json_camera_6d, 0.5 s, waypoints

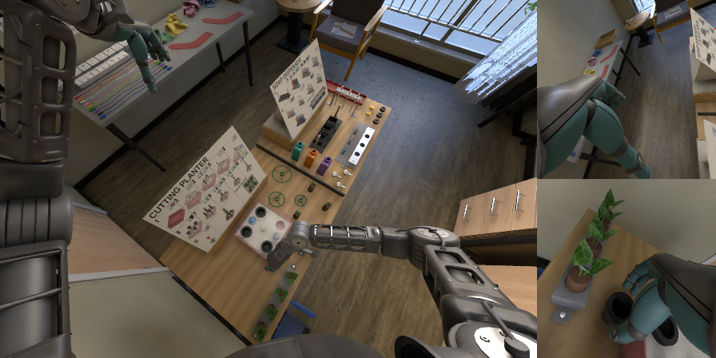R 41 345 764, 0 41 91, -75 61 -27, 61, tips 16 9 125, 24 86 126, 6 84 126, -10 40 66. L -270 -265 440, 0 41 91, -1 91 -41, 96, tips 15 12 123, 21 -106 124, 4 -106 125, -13 -107 122. Base. Head -10 66. Camera 894, 0 -41 -91
{"right": {"position": [0.041, 0.345, 0.764], "rotation": [0.665, 0.683, -0.304, -0.747, 0.608, -0.269], "gripper": 0.061, "thumb": [0.016, 0.009, 0.125], "index": [0.024, 0.086, 0.126], "middle": [0.006, 0.084, 0.126], "ring": [-0.010, 0.040, 0.066]}, "left": {"position": [-0.270, -0.265, 0.440], "rotation": [1.000, 0.007, -0.005, -0.008, 0.911, -0.412], "gripper": 0.096, "thumb": [0.015, 0.012, 0.123], "index": [0.021, -0.106, 0.124], "middle": [0.004, -0.106, 0.125], "ring": [-0.013, -0.107, 0.122]}, "base": [0.000, 0.000, 0.000], "head": [-0.171, 1.151]}

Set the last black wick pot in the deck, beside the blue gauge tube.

{"right": {"position": [0.041, 0.347, 0.769], "rotation": [0.664, 0.683, -0.303, -0.748, 0.608, -0.267], "gripper": 0.045, "thumb": [0.015, 0.017, 0.125], "index": [0.024, 0.077, 0.126], "middle": [0.006, 0.073, 0.126], "ring": [-0.010, 0.040, 0.066]}, "left": {"position": [-0.270, -0.265, 0.440], "rotation": [1.000, 0.007, -0.005, -0.008, 0.911, -0.412], "gripper": 0.096, "thumb": [0.015, 0.012, 0.123], "index": [0.021, -0.106, 0.124], "middle": [0.004, -0.106, 0.125], "ring": [-0.013, -0.107, 0.122]}, "base": [0.000, 0.000, 0.000], "head": [-0.168, 1.150]}
